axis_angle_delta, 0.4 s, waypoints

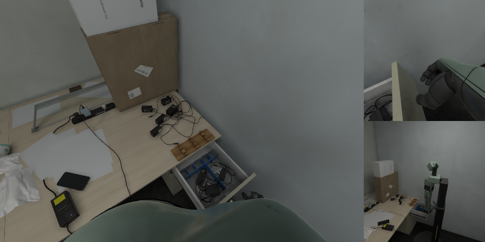R 25 -490 95, 65 -26 -71, -62 -72 -30, 40, tips 19 27 149, 31 85 150, 8 85 150, -14 48 80. Base. Head -39 50. Camera 90 -48 1040, 49 -40 -77, -63 -78 0

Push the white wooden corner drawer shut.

position: 3.2 -0.2 -1.4; rotation: 0.02 0.21 0.98 0.4; gripper: 4.0; thumb: 0.0 -0.1 0.0; ring: 0.0 0.1 0.0
base: 0.0 0.0 0.0
